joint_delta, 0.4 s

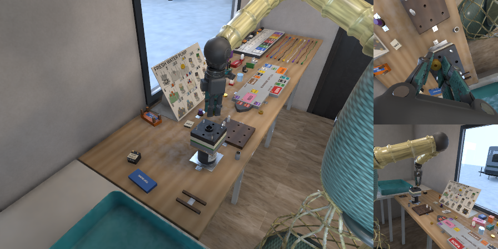R joints 111 24 67 117 -78 -70 -144, 586 51 232, 0 0 -100, -79 61 0, 22. Torso joints 713. Base. Camera 193 676 744, 50 -60 -63, -77 -64 0

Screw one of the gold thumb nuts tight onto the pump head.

R486443527517495501344490 B500500500
